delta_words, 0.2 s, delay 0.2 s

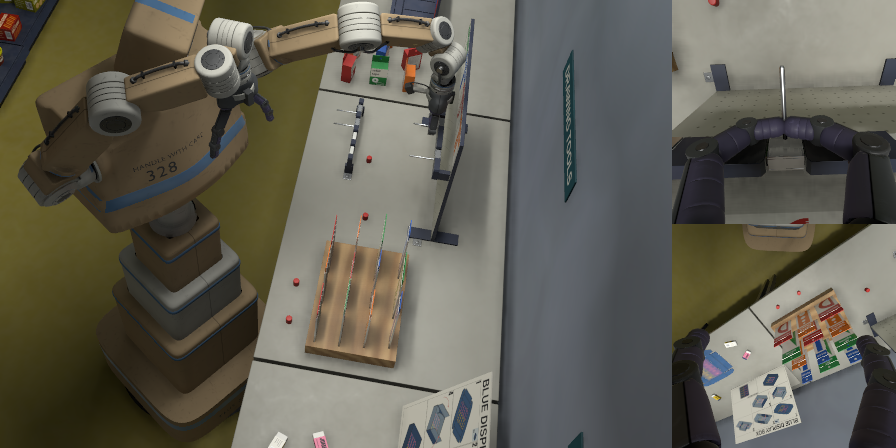R -106 1192 1051, 6 100 -7, 71 0 71, 126, tips 0 -74 146, 0 74 147. L 348 1468 1344, 0 100 1, 15 -1 99, 0, tips 0 7 130, 0 -6 131. Base. Camera 1729, 6 82 57, 100 -7 0

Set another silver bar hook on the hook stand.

R right 0 L right 0 open 9t500508500i500492500 B500500500
